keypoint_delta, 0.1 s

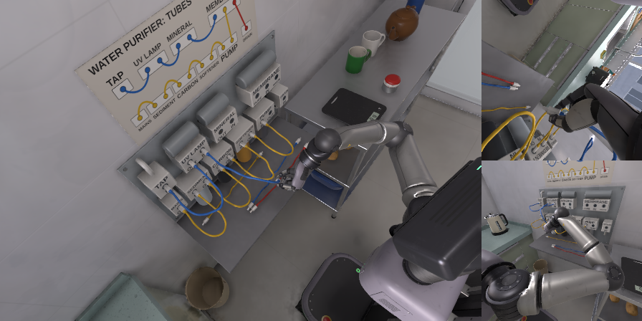R 9 766 377, -83 52 22, -2 37 -93, 4, tips 12 26 104, 13 48 106, 6 38 52, -9 36 47. Base. Camera 1786, -13 85 51, 99 15 0

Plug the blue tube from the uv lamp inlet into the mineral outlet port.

R505488519484472494486475506t502515495i502487494m500500500r500500500
